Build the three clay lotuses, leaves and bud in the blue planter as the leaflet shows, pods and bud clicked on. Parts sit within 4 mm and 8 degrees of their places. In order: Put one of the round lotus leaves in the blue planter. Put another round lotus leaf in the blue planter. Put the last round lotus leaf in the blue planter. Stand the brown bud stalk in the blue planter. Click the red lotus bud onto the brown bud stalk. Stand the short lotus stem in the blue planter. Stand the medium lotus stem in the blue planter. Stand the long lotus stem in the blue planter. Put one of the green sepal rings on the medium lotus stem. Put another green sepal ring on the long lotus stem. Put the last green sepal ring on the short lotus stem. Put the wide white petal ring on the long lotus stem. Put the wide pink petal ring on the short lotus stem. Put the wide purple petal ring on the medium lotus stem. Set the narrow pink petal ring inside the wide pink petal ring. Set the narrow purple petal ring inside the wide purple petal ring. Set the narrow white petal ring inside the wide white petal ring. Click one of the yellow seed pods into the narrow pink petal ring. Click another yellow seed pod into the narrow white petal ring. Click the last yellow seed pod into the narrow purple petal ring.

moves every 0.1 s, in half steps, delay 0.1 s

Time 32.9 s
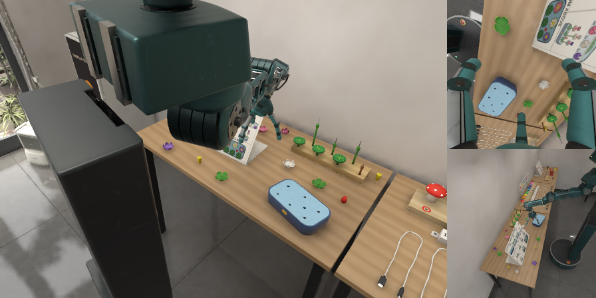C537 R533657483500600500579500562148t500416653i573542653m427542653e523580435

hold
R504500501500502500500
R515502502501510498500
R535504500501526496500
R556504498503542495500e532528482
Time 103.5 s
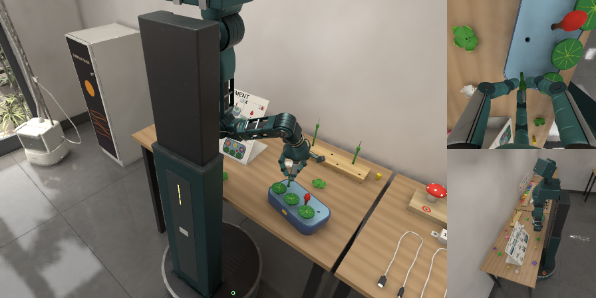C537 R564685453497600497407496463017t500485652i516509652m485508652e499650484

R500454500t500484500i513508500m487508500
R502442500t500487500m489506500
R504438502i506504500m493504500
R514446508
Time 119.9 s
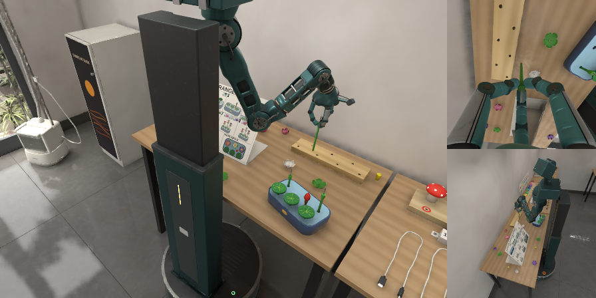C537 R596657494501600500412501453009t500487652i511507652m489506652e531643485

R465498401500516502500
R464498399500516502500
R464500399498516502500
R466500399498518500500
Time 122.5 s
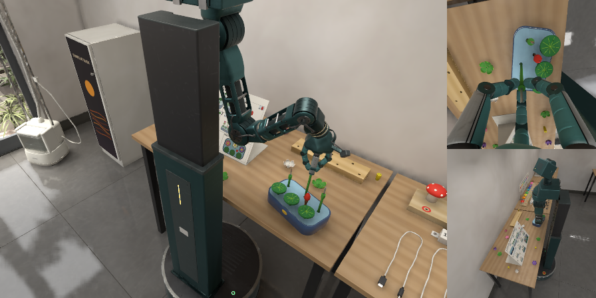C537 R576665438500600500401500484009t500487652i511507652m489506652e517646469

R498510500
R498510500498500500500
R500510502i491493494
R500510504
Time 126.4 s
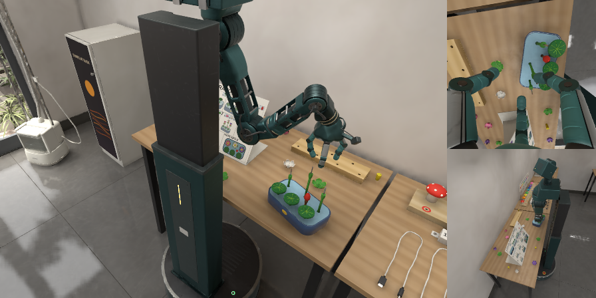C537 R587659444501600499402500482064t500445653i529517653m472516653e525644469

R528584551502508500500
R522590551502508500500
R518594551500510498500
R516594549500510498500
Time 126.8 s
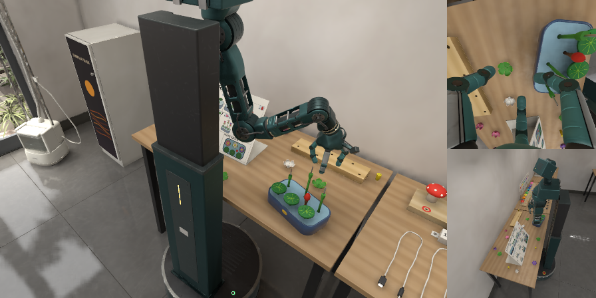C537 R593677455499600500401499488067t500440652i529517653m472516653e519647477

R514590546500510498500
R509580540500508498500
R507566530500506498500
R505550520
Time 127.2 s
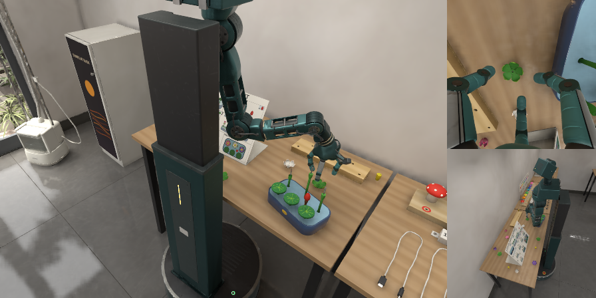C537 R595695465499600500400499494067t500440652i529517653m472516653e515648480

R502532510500502498500
R500518504
hold
hold
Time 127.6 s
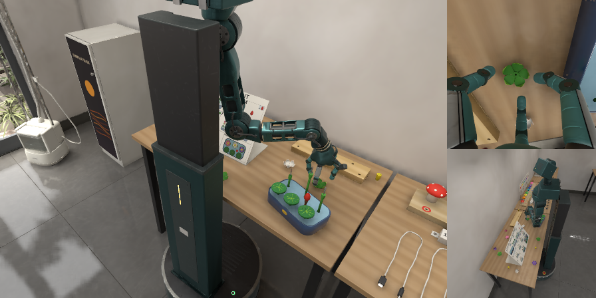C537 R596701467500600499400500495067t500440652i529517653m472516653e514648481

hold
R500504500
R500512500
R498522500502502500500
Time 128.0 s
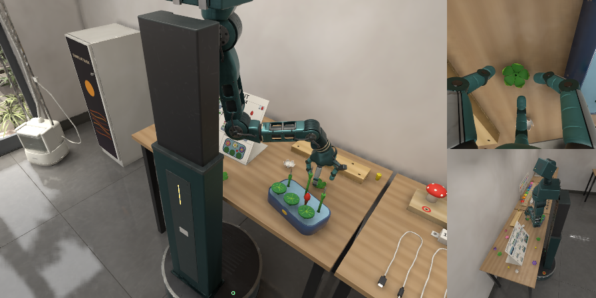C537 R596702467500600500400500495067t500440652i529517653m472516653e514648481

R498528500
R498526500500502500500
R498518500
hold
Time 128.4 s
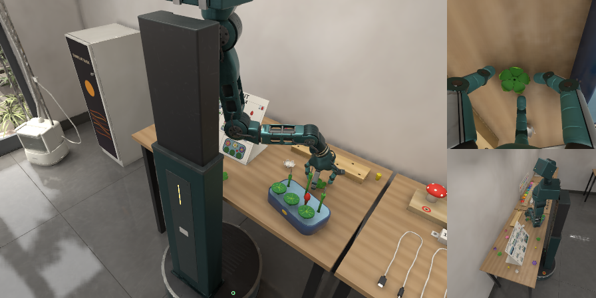C537 R595708467500600500400500497067t500440652i529517653m472516653e513648481

hold
hold
Rt500508500i497499501m503498501
hold
Rm503498500
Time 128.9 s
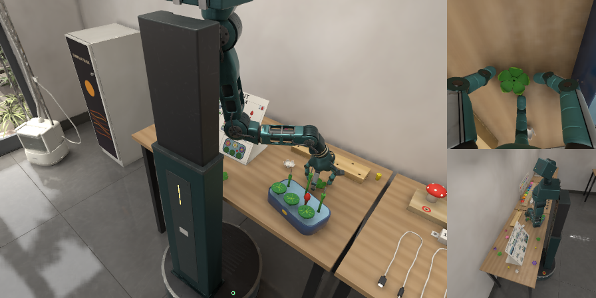C537 R595708467500600500400500497061t500446652i527516653m473515653e513648481

Ri496498500m504497499
Ri496497499m505497499
Ri496497499
Ri496498499
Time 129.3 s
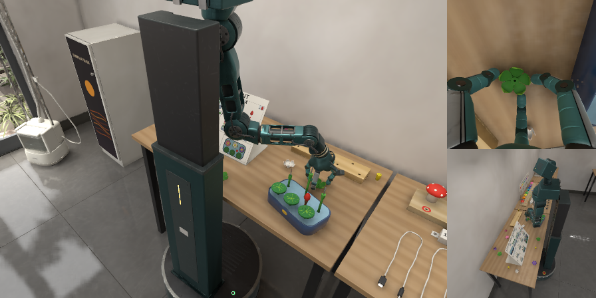C537 R595708467500600500400500497053t500448652i524514653m478513653e513648481

Ri496498499m503498499
Rm504498499
Ri496498499
Ri496498500
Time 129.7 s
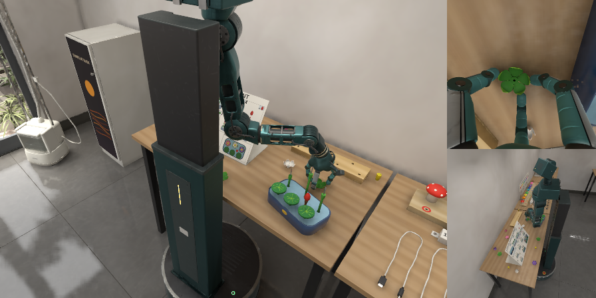C537 R595708467500600500400500497051t500447652i522513653m479512653e513648481

Rt500502501m504498500
Rt500503501
R500494500t500504500i496498498m503498499
R500486498
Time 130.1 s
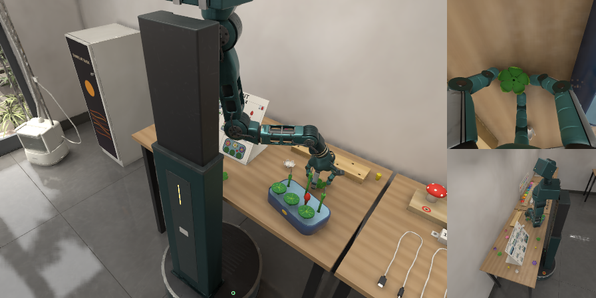C537 R595707467500600500400500497050t500447653i521512653m480512653e513648481

R500472496
R500458492
R499442478500498500500
R497430462500496500500
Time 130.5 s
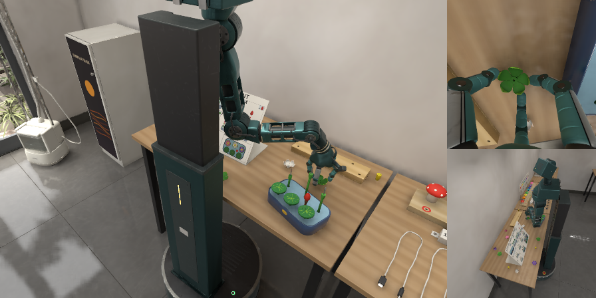C537 R595699464501600500400501496050t500447653i521512653m480512653e514648480

R494424446500494500500
R494422436500494502500
R494422432500494502500
R494422430500492502500
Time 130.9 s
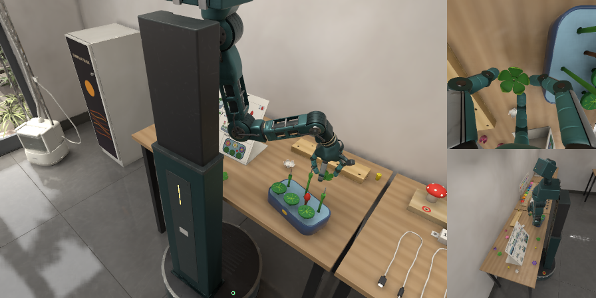C537 R594682451501600500400501492050t500447653i521512653m480512653e519647475

R489424428500492502500
R487426426500492502500
R481430427500490502500
R475434427500490500500
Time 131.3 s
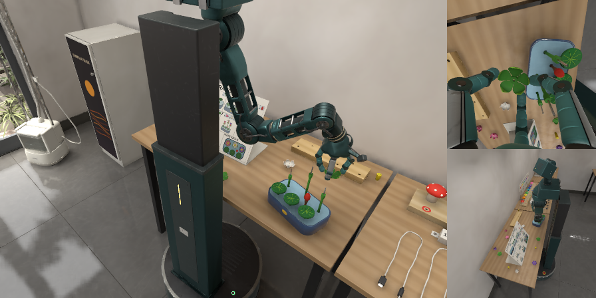C537 R591666436500600500401500485050t500447653i521512653m480512653e527643465

R468442433500488500500
R462452441500488500500
R462468453500488500500
R469484465500490502500
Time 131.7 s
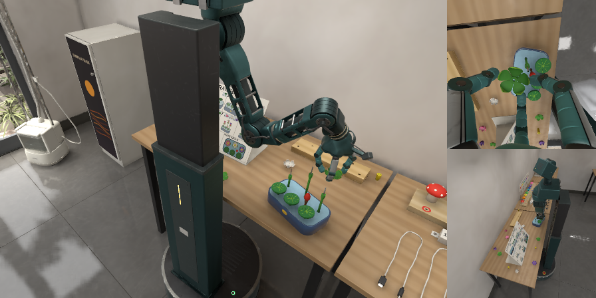C537 R583656423501600500403501477050t500447653i521512653m480512653e529639455

R479498479500494502500
R490508490
R496508496
hold
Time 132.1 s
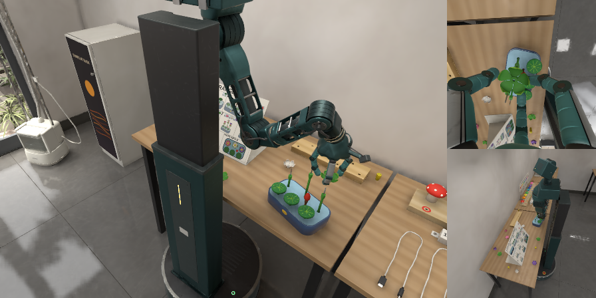C537 R581656420500600500403500474050t500447653i521512653m480512653e528639453

hold
hold
R500504500
R500512502
R500524502
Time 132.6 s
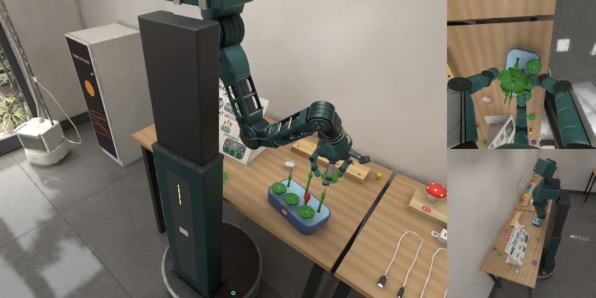C537 R580657420500600500403500474050t500447653i521512653m480512653e527639454

R500532502500502500500
R498532502
R498528502
R500524500
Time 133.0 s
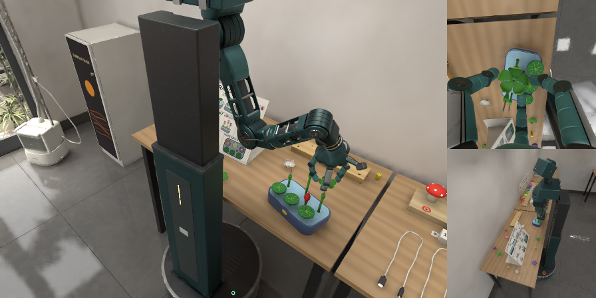C537 R580664420500600500403500475050t500447653i521512653m480512653e525641457

R500520500
R500520500
R500522500
R500526500
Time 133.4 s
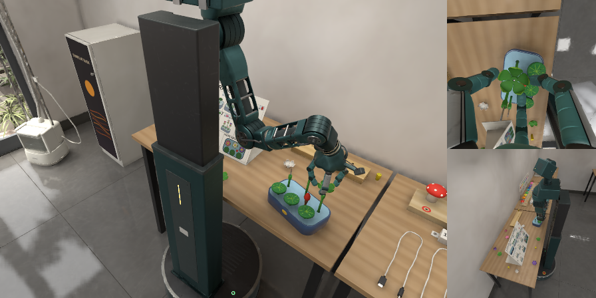C537 R580669420500600501403500475050t500447653i521512653m480512653e523642458

R500526500
R500520500
R500514500
R500508500
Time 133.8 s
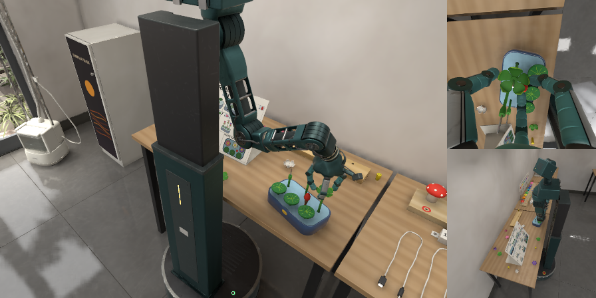C537 R580673420500600500403500475050t500447653i521512653m480512653e522643459

hold
hold
hold
Rt500491499i503501499m497501499
hold
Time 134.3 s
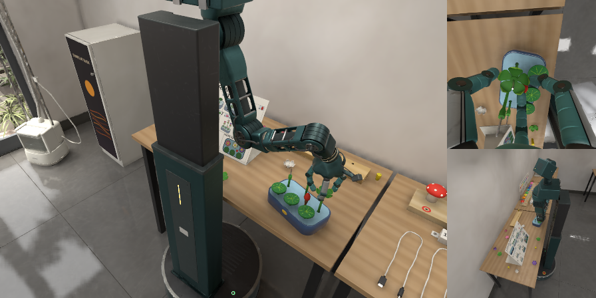C537 R580673420500600500403500475051t500446653i521512652m480512653e522643459

Rt500491499
Rt500496500i504502500m496502500
Rt500500501i504503501m496502501
Rt500502501i505503501m496502501
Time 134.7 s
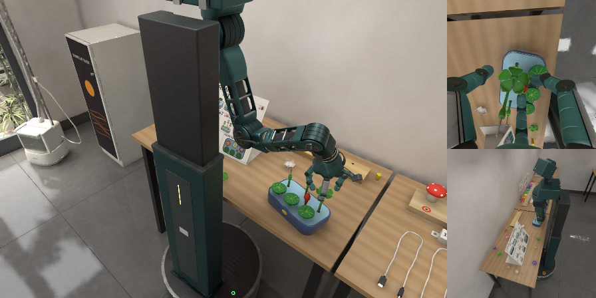C537 R580673420500600500403500475063t500438652i525514652m476514652e522643459

Rt500503500m496502500
Rt500502500
hold
hold
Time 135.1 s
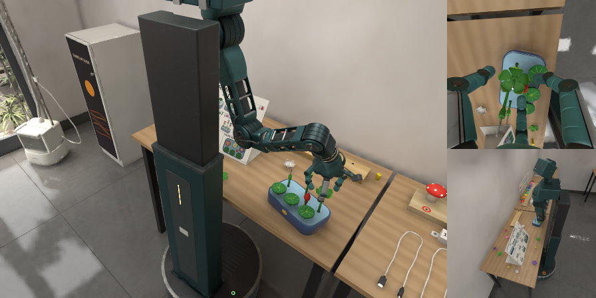C537 R580673420500600500403500475066t500440653i528516653m472516652e522643459

R500492500
R500482500
R500466500
R498456502
R490452506500498500500
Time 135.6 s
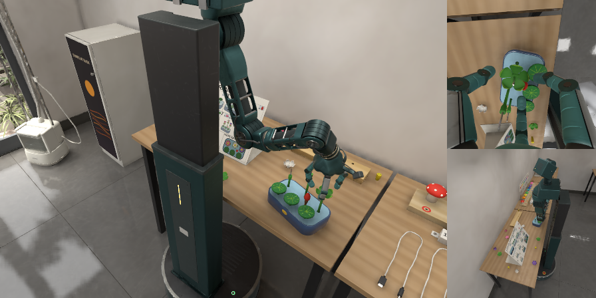C537 R580668420500600500403500475066t500440653i528516653m472516652e524642458

R482458513500492500500
R473474523500486500500
R465490527500484500500
R471504523500488500500
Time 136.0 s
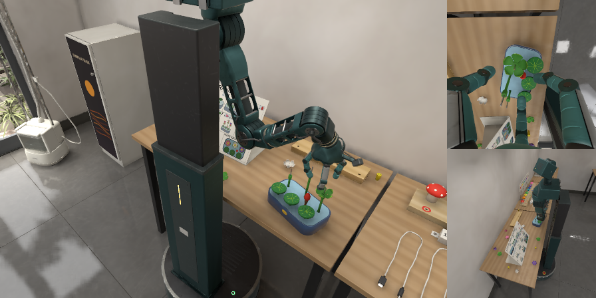C537 R576661424501600500405501468066t500440653i528516653m472516652e522642458

R484510513500492502500
R494510504
hold
hold
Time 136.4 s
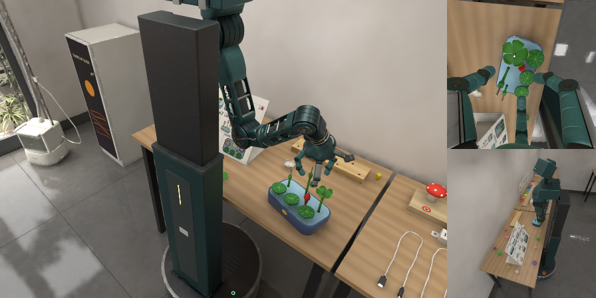C537 R573662426500600500407500463066t500440653i528516653m472516652e521643460

hold
R500498502
R500488502e500490500
R500474500e498474500
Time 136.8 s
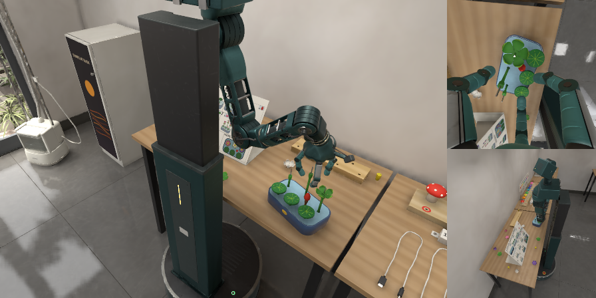C537 R573662426500600500407500463066t500440653i528516653m472516652e521643460

R500458498e500460500
R500450500e502456498
R500448500e502456498
R500456500e500458500
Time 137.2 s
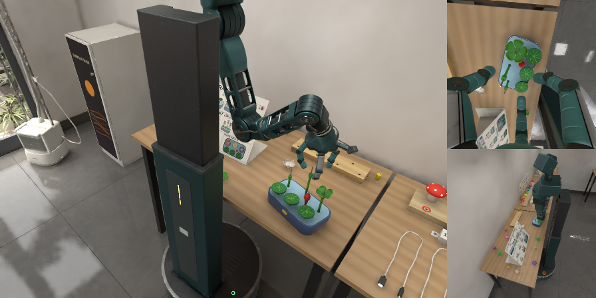C537 R573651426500600500407500463066t500440653i528516653m472516652e521633459

R500468500e496460504
Re494478506
hold
hold
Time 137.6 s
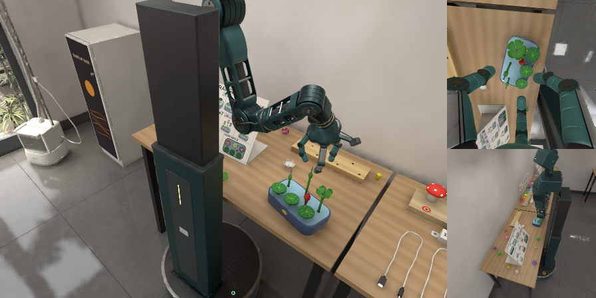C537 R573648426500600500407500463066t500440653i528516653m472516652e520628460

hold
R500498500
B499500499
B491500489
B476501471
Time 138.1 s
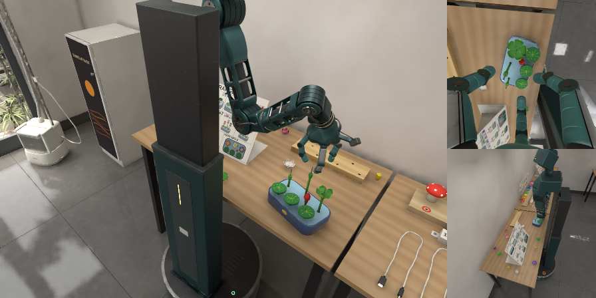C537 R573647426500600500407500464066t500440653i528516653m472516652e520628458

R496500494 B461502454
B453502447
B454502449
B463501457
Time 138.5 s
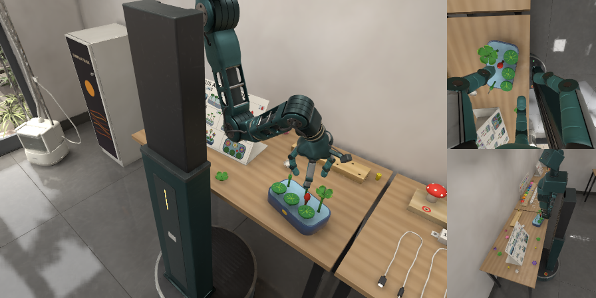C537 R555648401500600500403500476066t500440653i528516653m472516652e506628440

B478501474
B493500496
R514500515 B500500516
B499500533
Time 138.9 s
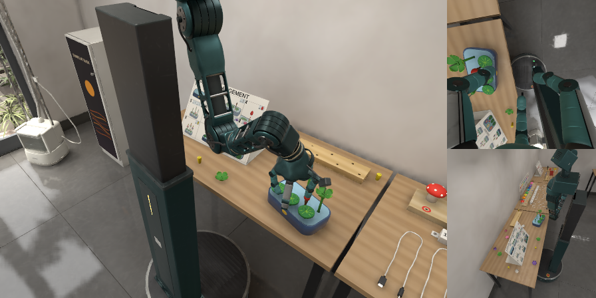C537 R545647391500600500402500482066t500440653i528516653m472516652e501628435

B497500548
R493498493 B495500560
B495500567
B494500569
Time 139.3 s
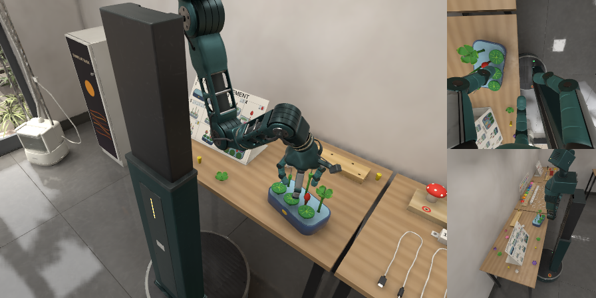C537 R553647403500600500405500468066t500440653i528516653m472516652e502628440

B495500567
B496500560
B497500549
B497500535
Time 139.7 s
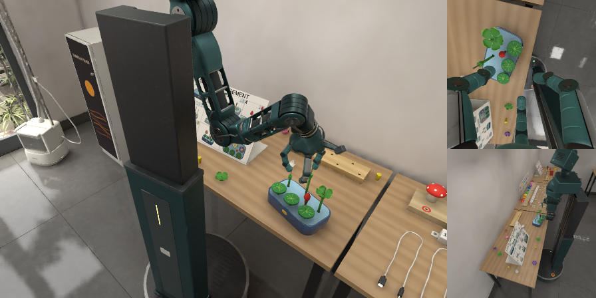C537 R559647418500600500413500450066t500440653i528516653m472516652e502628444

B498500519
hold
R500500500
hold
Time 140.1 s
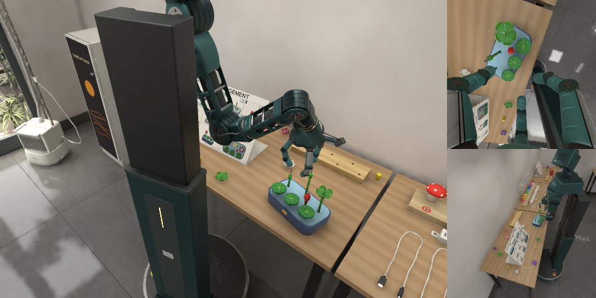C537 R560647422500600500416500446066t500440653i528516653m472516652e502628445

hold
hold
hold
R493498505
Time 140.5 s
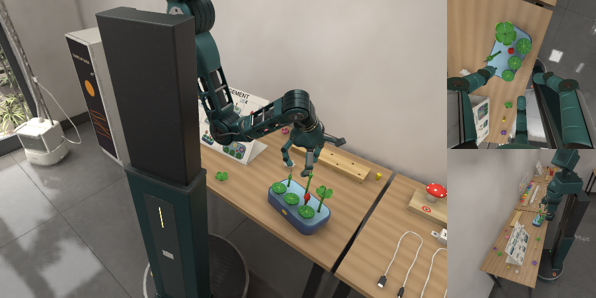C537 R560647422500600500416500446066t500440653i528516653m472516652e502628445

R488498510500498500500
R474510522500494500500
R460522532500490500500
R444536544500488500500
